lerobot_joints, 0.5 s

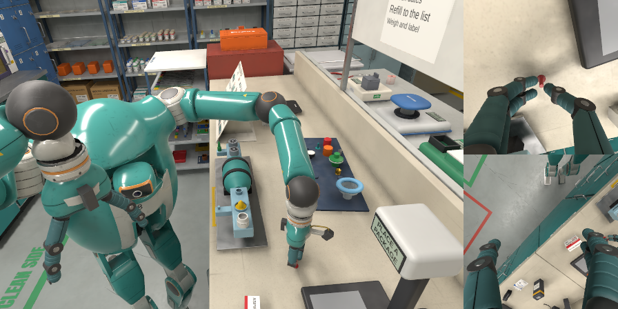R joints 104 70 -52 104 116 -115 -24, 384 -214 325, 0 0 -100, 0 100 0, 126, tips 0 -75 146, 12 74 147, -12 74 147. L joints 97 47 -93 76 -78 74 -24, 545 166 31, -1 0 -100, 34 -94 -1, 9, tips 0 13 145, 12 -12 146, -12 -13 146. Torso joints 482. Base. Camera 770 -303 694, -57 62 -54, 75 66 -5
{"right_j1.pos": 104.0, "right_j2.pos": 69.6, "right_j3.pos": -52.2, "right_j4.pos": 103.8, "right_j5.pos": 115.8, "right_j6.pos": -114.6, "right_j7.pos": -23.9, "right_grip.pos": 100, "right_thumb_x.pos": 0.0, "right_thumb_y.pos": -74.9, "right_thumb_z.pos": 145.6, "right_index_x.pos": 11.5, "right_index_y.pos": 73.6, "right_index_z.pos": 146.7, "right_middle_x.pos": -11.5, "right_middle_y.pos": 73.6, "right_middle_z.pos": 146.7, "left_j1.pos": 96.9, "left_j2.pos": 47.1, "left_j3.pos": -93.2, "left_j4.pos": 76.2, "left_j5.pos": -78.1, "left_j6.pos": 73.9, "left_j7.pos": -23.5, "left_grip.pos": 7, "left_thumb_x.pos": 0.0, "left_thumb_y.pos": 13.4, "left_thumb_z.pos": 145.0, "left_index_x.pos": 11.5, "left_index_y.pos": -12.5, "left_index_z.pos": 146.2, "left_middle_x.pos": -11.5, "left_middle_y.pos": -12.7, "left_middle_z.pos": 146.2, "t1.pos": 481.7, "forward.pos": 0.0, "left.pos": 0.0, "turn_left.pos": 0.0}

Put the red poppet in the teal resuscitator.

{"right_j1.pos": 103.9, "right_j2.pos": 69.6, "right_j3.pos": -52.3, "right_j4.pos": 103.8, "right_j5.pos": 115.8, "right_j6.pos": -114.6, "right_j7.pos": -23.9, "right_grip.pos": 100, "right_thumb_x.pos": 0.0, "right_thumb_y.pos": -74.9, "right_thumb_z.pos": 145.6, "right_index_x.pos": 11.5, "right_index_y.pos": 73.6, "right_index_z.pos": 146.8, "right_middle_x.pos": -11.5, "right_middle_y.pos": 73.6, "right_middle_z.pos": 146.8, "left_j1.pos": 96.9, "left_j2.pos": 47.1, "left_j3.pos": -93.2, "left_j4.pos": 76.3, "left_j5.pos": -78.2, "left_j6.pos": 73.9, "left_j7.pos": -23.5, "left_grip.pos": 0, "left_thumb_x.pos": 0.0, "left_thumb_y.pos": 11.3, "left_thumb_z.pos": 145.0, "left_index_x.pos": 11.5, "left_index_y.pos": -10.3, "left_index_z.pos": 146.4, "left_middle_x.pos": -11.5, "left_middle_y.pos": -5.2, "left_middle_z.pos": 146.3, "t1.pos": 481.7, "forward.pos": 0.0, "left.pos": 0.1, "turn_left.pos": 0.0}
